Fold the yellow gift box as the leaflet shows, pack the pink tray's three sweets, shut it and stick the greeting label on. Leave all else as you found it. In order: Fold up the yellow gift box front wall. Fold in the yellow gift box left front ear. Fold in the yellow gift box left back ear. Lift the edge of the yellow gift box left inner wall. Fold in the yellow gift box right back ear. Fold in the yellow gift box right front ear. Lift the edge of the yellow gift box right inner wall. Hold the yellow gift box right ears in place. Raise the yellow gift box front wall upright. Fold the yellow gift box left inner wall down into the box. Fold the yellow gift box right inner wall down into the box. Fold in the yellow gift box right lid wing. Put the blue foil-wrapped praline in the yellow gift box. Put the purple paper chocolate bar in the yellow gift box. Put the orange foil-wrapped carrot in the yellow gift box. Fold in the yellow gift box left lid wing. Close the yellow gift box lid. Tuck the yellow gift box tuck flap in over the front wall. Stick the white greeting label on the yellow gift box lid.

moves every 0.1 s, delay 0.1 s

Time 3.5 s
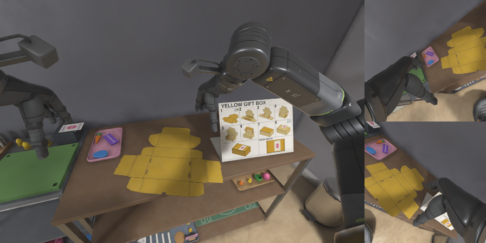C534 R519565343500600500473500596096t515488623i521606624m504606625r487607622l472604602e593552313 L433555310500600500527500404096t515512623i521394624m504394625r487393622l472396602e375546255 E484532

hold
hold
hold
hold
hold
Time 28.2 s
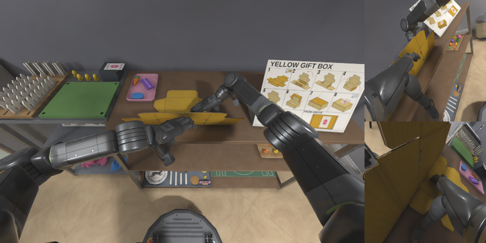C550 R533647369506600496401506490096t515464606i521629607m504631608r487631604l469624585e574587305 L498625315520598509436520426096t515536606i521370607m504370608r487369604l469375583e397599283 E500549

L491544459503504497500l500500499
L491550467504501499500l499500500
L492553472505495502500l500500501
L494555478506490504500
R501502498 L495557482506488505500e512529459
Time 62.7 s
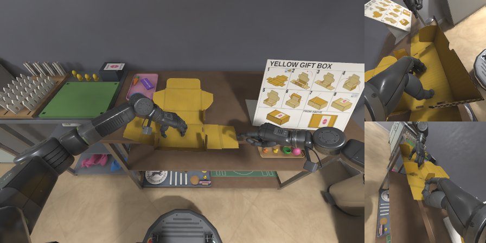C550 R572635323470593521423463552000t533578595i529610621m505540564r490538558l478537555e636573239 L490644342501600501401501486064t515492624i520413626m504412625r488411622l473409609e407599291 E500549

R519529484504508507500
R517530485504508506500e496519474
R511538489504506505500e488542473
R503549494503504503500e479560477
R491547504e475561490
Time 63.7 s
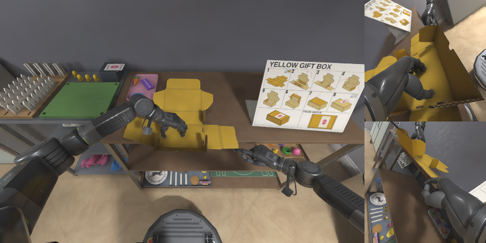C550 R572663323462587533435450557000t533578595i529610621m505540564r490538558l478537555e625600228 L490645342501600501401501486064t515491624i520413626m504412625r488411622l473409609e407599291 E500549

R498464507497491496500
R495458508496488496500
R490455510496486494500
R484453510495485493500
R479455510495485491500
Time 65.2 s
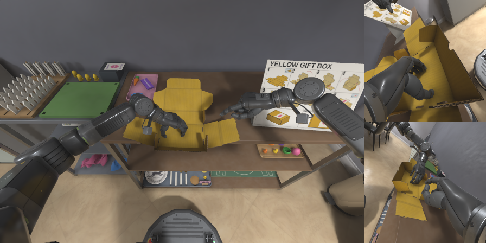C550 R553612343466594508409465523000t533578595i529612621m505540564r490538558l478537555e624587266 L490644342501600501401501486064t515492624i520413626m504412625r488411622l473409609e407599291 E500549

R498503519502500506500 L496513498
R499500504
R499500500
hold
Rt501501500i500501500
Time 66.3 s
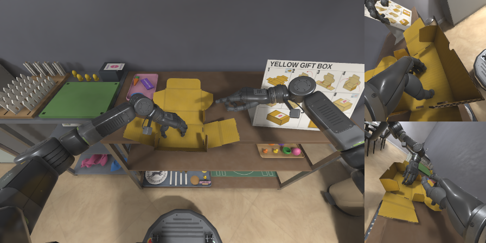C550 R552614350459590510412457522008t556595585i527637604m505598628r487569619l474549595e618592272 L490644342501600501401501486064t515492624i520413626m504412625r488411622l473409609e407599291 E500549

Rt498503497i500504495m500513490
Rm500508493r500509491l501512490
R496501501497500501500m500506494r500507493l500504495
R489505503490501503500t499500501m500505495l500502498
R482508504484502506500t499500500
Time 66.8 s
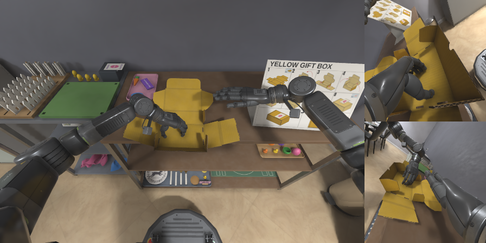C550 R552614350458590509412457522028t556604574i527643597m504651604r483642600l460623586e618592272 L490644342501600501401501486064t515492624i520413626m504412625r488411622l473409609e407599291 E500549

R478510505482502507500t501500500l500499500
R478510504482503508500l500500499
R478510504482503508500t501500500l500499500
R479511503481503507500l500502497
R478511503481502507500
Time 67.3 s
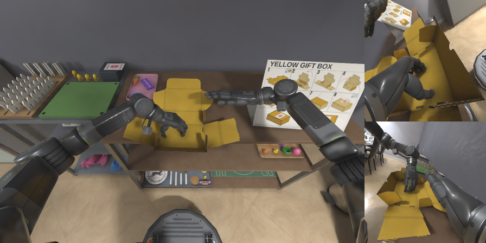C550 R542618351447584485419456539030t556604575i527643597m504653602r483644598l461620589e610596279 L490644342501600500401501486064t515492624i520413626m504412625r488411622l473409609e407599291 E500549

R478511503482502507500
R478511503482503508500t501500500l499503496
R479512503481503508500
R479513503481503508500t499500500e482507509
R480515504483502507500t497501500
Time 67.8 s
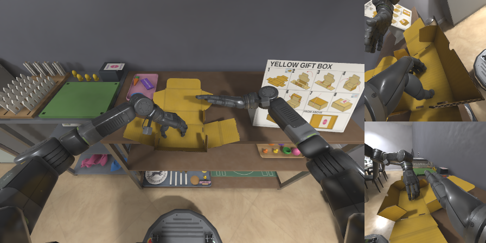C550 R532623351436568463426461555030t557603574i527643597m504653602r483644598l461620589e601601284 L490644342501600500401501486064t515492624i520413626m504412625r488411622l473409609e407599291 E500549

R483522505487502505500
R487528503492502503500t499501500
R493530497498501501500
R497524491505500500500
R499516485513500500500t498501500
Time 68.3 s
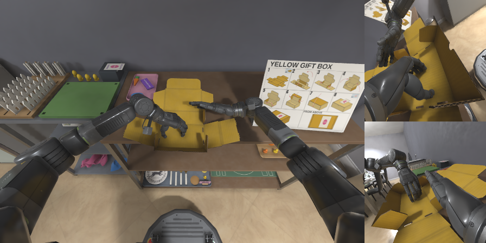C550 R524634351430554453431467565030t556604574i527643597m504653602r483644598l460621588e592605287 L490644342501600500401501486064t515492624i521413626m504412625r488411622l473409609e408599291 E500549

R499512478517500499500t496501500
R498510474519500499500l499500499
R498511472518500499500t501500500l499500500
R496515471516500499500t503499500l499497503e517511469
R493518473512500499500l499497502
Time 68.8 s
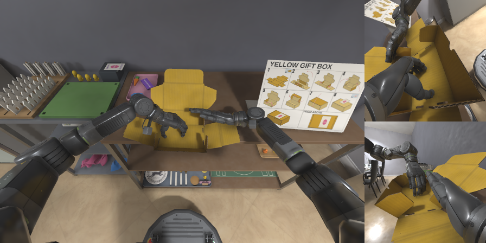C550 R524638344430566472431449552029t553605574i527643597m504653602r483644598l461625583e598611275 L490644342501600500401501486064t515492624i521413626m504412625r488411622l473409609e408599291 E500549

R488521479509499499500l498497502
R487522486505499499500l497496503
Rl496495503
R497513498
Rl495497501
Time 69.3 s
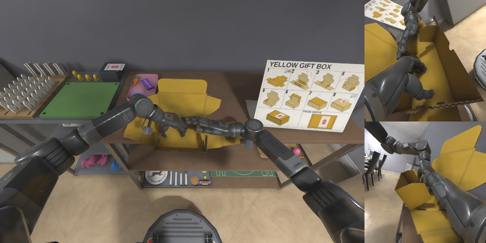C550 R520644336431571486431440540030t555604574i527643597m504653602r483644598l463626582e601616268 L490645342501600501401501486064t514491624i520413626m504412625r488411622l473409609e408599291 E500549

Rl494497502
hold
Rl495495506
L496512499
Rl496494507 L493495497t501504501i501498500m500498501r500499500l500499500
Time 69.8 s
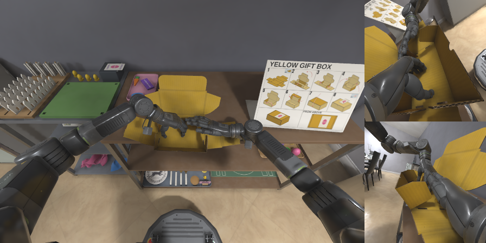C550 R520644336431571485431440541030t555604574i527643597m504653602r483644598l460626579e600616267 L490645342501600501401501486064t514492624i520413626m504412625r488411622l473409609e408599291 E500549

Rl496494508 L490474495t501508501i501494500m500495501r500496500l499496498
L490453493500498500500t500510500i500492500m500493500r500493500l499493497
Rl496493508 L491444488500496500500i500493500m500494500r500493500e481475503
Rl497492509 L494447480500494499500
Rl497492509 L498455472500493498500t500502500
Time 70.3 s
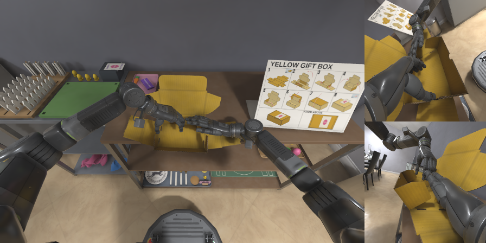C550 R520644336431571486431440540030t555604574i527643597m504653602r483644598l459625581e601615267 L486627337500600500402500482083t515502624i521404626m504404626r488403622l472405607e402593291 E500549

Rl497491510 L506473461500491497500
L513491453501490496500
R500509498 L517503447501489495500
Rl497493507 L518506446501489495500
L519508448502488494500
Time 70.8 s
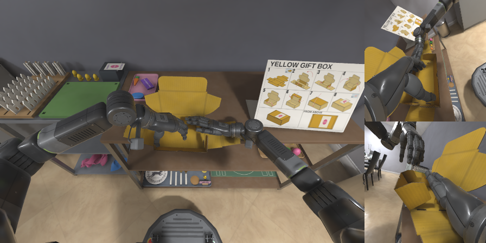C550 R520643336431571486431440540030t555604574i527643597m504653602r483644598l460623585e601616267 L491619316506600503406507466085t515503624i521404626m504404626r488403622l472405607e394591285 E500549

Rl497493507 L521510449502488494500
Rl497493507 L521517461503486493500
L522525476504484493500
L521531489505482493500
L521534494506482493500
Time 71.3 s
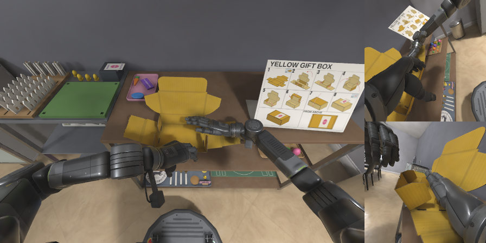C550 R520643336431571486431440540030t555604574i527643597m504653602r483644598l460622585e601616267 L502627297516598511418519446085t515503624i521403626m504404626r488403622l472405607e398607276 E500549

Rl496493507 L521536497507482493500
L520535498507483493500
L519530501506484493500
Rl496494507 L516522507505487494500
L511507517504491497500
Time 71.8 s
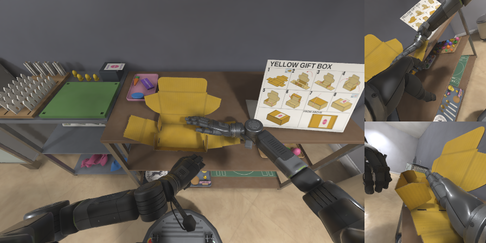C550 R520643336431571486431440540030t555604574i527643597m504653602r483644598l460623585e601616267 L512643296522594526440534428085t515503624i521403626m504404626r488403622l472405607e410626257 E500549

L505493525
Rl496491509 L501486528
Rl496490509 L501486527
L500488525r499500500e502492521
Rl496492507 L500490524e501492520
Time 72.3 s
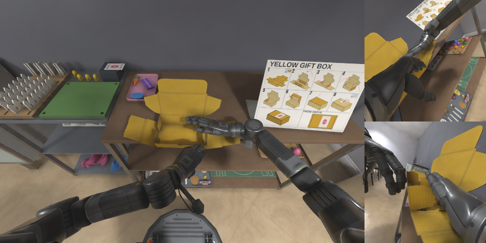C550 R520643336431571487431440539030t555604574i527643597m504653602r483644598l461621587e601616267 L515640307522593530445537425085t515503624i521403626m504404626r488403622l473405607e416628260 E500549

Rl495495504 L500493517
Rl495496503 L500497509l499496498
hold
hold
Rl495494506 Ll498493497
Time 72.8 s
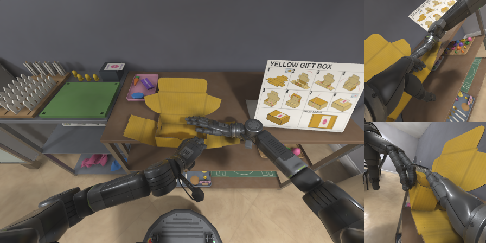C550 R520644336431571486431440540030t555604574i527643597m504653602r483644598l460622585e601616267 L515637312522593530445537425085t515503624i521403626m504404626r487403622l473407608e416626265 E500549

R500510500496500499500 Lr500499500l498492496
R500514502501500498500l495494506 Ll498493497
R500517503505500497500 Ll498493497
R500518504507500497500l496494506
R500518503506500497500
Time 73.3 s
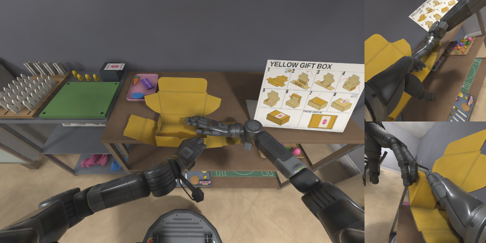C550 R520645338432573494429438533030t555604574i527643597m504653602r483644598l459623584e600616267 L514637312522593531445538425085t515503624i521403626m504404626r487402622l473402606e416626265 E500549

hold
R500512500497500499500 Ll500501500
Rl498494507 Ll500503501
Rl499493507
Rl499494507 L499500501
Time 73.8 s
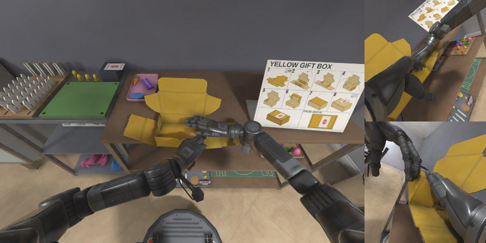C550 R520647339434575499428436528029t555604574i527643597m504653602r483644598l458624583e599617266 L515637312522593530445537425085t515503624i521403626m504404626r487403622l472404606e416626265 E500549

Rt501499501l499493508 L492495491499503501500l500498499
Rl499494506 L483488480497507502500
L476483481495511504500
L475481492494515506500
L475480500494517508500
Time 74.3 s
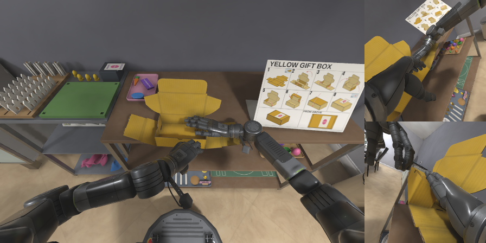C550 R520646339434575500428436528030t556604574i527643597m504653602r483644598l460623585e599617266 L508632305521595524436532430085t515503624i521403626m504404626r487402622l473405607e409622266 E500549

Rl499493507 L475480502493518508500l499497499
Rl498494506 L474480503493518507500
Rt499500500 L471481506494518507500
Rl497494505 L465482513495517506500
Rl497494505 L458483521496516505500
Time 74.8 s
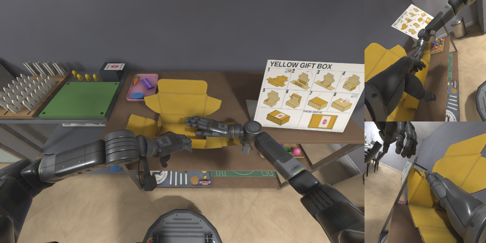C550 R520646339433575501428436528030t556604574i527643597m504653602r483644598l461623586e600617266 L494623305514599510414517451085t515503624i521403626m504404626r487402622l472402606e394603276 E500549

Rt499501500l497494505 L454484527497514504500
Rl497494504 L453486530497513503500
Rl497494504 L453487531498512502500
Rt500500501l497495503 L453488532498512502500
Rt501499501l497496502 L452489531499513502500
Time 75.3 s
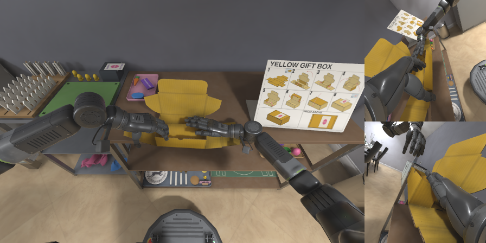C550 R520646339433575501429436528029t555604574i527643597m504653602r483644598l461623586e600617266 L471616318509599503405510472085t515503624i521403626m504404626r487402622l472402606e380584272 E500549

Rl497497501 L453491530499512502500
Rt499500500l496497501 L451496528499511501500
Rt501500500l496497501 L450502527499509500500
Rt499500500l496498500 L449507525500508500500
Rt500500501l497498500 L448510524500507500500
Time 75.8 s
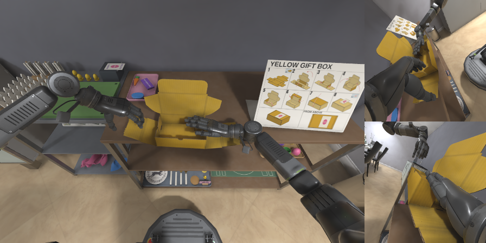C550 R520646339433575500428436528030t555604574i527643597m504653602r483644598l460624583e600617265 L447613331509600500401509489085t515503624i521403626m504404626r487402622l472402606e376579270 E500549

R500512500495500499500l497498500 L449513522500507499500e500498501
R500512501496500499500t501499501l497498500 L451516522500506499500
R500512502497500500500l497498500 L461528518500505499500
R501511503498499500500l497498499 L476541512500503499500
Rl497499499 L490553506
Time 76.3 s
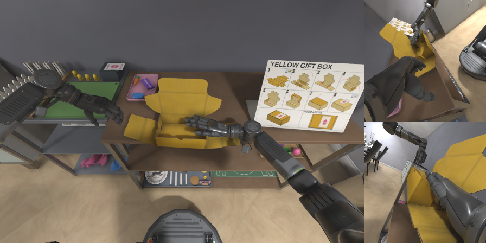C550 R520647340434575501428436528030t555604574i527643597m504653602r483644598l459626581e600617266 L424623341512599500401512500085t515503624i521403626m504404626r487402622l472402606e377580271 E500549

Rt501499501l498499499 L497554503501500500500
Rl500499500 L501539501
Rt499500502 L501517500500500500500
Rl501497503
Rt497500503l502498504 L501499500
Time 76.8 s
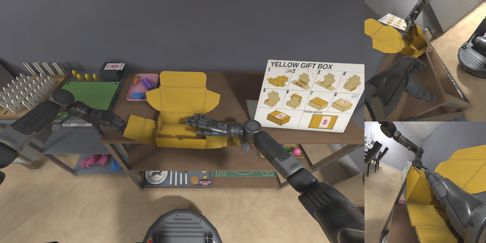C550 R520647340434575499428437529030t558604573i527643597m504653602r483644598l457625579e599617267 L422641341512599500401512500085t515503624i521403626m504404626r487402622l472402606e381588271 E500549

Rl502498504
Rt498499503l502497505
Rt499499502l502497505
R499509498t499499502l501497505
Rt498499502l501496505
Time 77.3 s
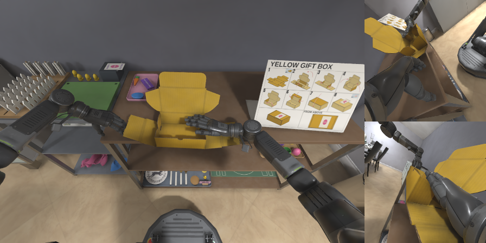C550 R520647340434575500428436528030t556604574i527643597m504653602r483644598l460625581e599617267 L422641341512599500401512500085t515503624i521403626m504404626r487402622l472402606e381588271 E500549

hold
Rl500496505 L501499501
Rl500496505 L509492502500501496500
Rt501499501l499496506 L519482504500501492500
Rt502499501 L528476503500501489500e502499504
L534476501500500487500m500499499
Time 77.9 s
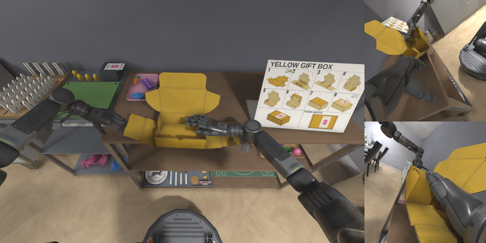C550 R520647340434575500428436528030t553604575i527643597m504653602r483644598l460624583e599617267 L425638342517598500402517501085t515503624i521403626m504404626r487402622l472402606e381588271 E500549

L536480499500500486500
Rt500500501l499494507 L538483499500500486500
Rl499494507 L539486499499500488500
Rt501500500l499493508 L541490499499500491500
Rt501499500 L541495498500500495500
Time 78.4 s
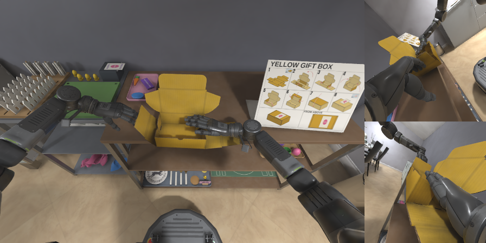C550 R520647340434575501428436527030t555604575i527643597m504653602r483644598l460624584e599617267 L444628342539592499408539501085t515503624i521403626m504403625r487402622l472402606e383591273 E500549

Rt502499500 L540499498e508505506
Rt501499501 L528501498
L513501500
Rl498493507
hold
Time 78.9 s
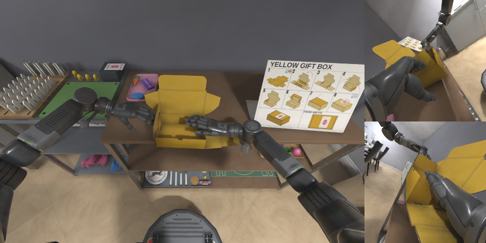C550 R520647340434575501428436526030t556604574i527643597m504653602r483644598l461623585e598617267 L459627341543590499410543501085t515503624i521404626m504403625r487402622l472402606e387594275 E500549

hold
Li500499499
Rl498495505 L502500501t500495500i500503499m500505500r500504500l500504502
R500511496495501500500 L506500500500500499500i500504500m500506501r500505500
R499511495494501500500 L510500500500500497500t500495500i500506500m500506500l500504502
R499511494t501500500 L512500499500500496500t500495500i500507500m500505500r500505500l500504502
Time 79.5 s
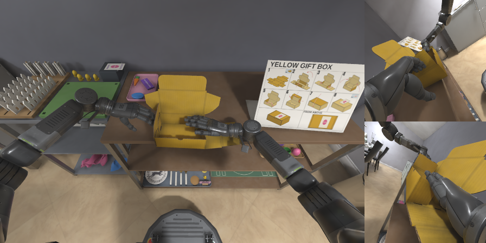C550 R520647340434575501428436527030t556604575i527643597m504653602r483644598l460622586e599618266 L459627341543590500410543501078t515500624i521406625m504407625r487405622l472405607e387594275 E500549

R499511494494500499500 L512500500500500496500t500495500i500505500m500505500r500505500l500504502
R499511494494500499500 L512500500500500496500t500495500i500506500m500505500r500505500l500505501
R499511494494500500500 L513501500499500496500t500495500i500506500m500505500r500505500l500505500
Rt499500501 L514502500t500496500i500505500m500505500r500505500l500505500
Rt501499501 L515504500500500500500t500496500i500505500m500505500r500505500l500505500
